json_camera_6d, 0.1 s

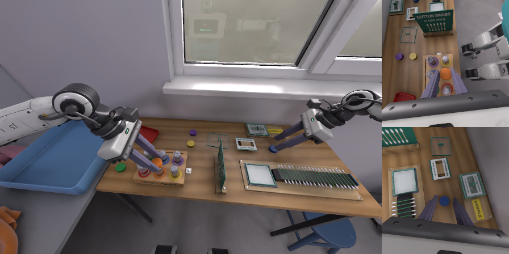R 381 68 554, -39 53 75, 41 -64 66, 49. L -116 115 420, 42 65 63, -1 70 -71, 36. Base. Camera 489, 0 -72 -70
{"right": {"position": [0.381, 0.068, 0.554], "rotation": [-0.827, -0.562, -0.031, 0.408, -0.636, 0.655], "gripper": 0.049}, "left": {"position": [-0.116, 0.115, 0.420], "rotation": [0.905, -0.300, -0.301, -0.005, 0.701, -0.713], "gripper": 0.036}, "base": [0.000, 0.000, 0.000]}

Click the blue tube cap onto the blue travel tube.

{"right": {"position": [0.382, 0.069, 0.556], "rotation": [-0.827, -0.561, -0.028, 0.411, -0.638, 0.651], "gripper": 0.049}, "left": {"position": [-0.116, 0.115, 0.420], "rotation": [0.905, -0.300, -0.301, -0.005, 0.701, -0.713], "gripper": 0.026}, "base": [0.000, 0.000, 0.000]}
